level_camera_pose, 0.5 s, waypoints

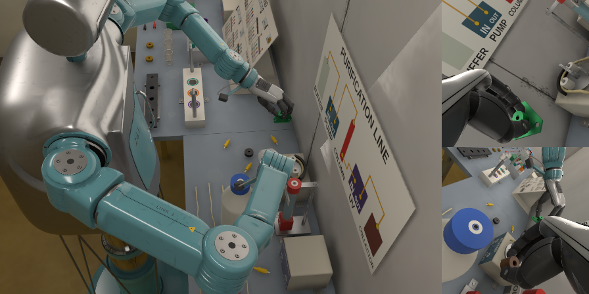R 134 940 671, 16 99 2, -2 -2 100, 14, tips 16 31 124, 21 61 125, 4 60 126. L 189 959 932, 45 89 0, -77 39 51, 14, tips 15 -30 124, 21 -58 125, 4 -61 125. Base. Camera 1146, 0 77 64, 100 -1 0
R533735418516599502498498600014t500500500i500500500m500500500 L547740483545589500423539551014t500500500i500500500m500500500 B500500500

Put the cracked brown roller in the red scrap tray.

R526745390515599498519499598000t500507498i500496499m500496498 L547740483545589500423539551000t501494498i500505498m500502499 B499500500
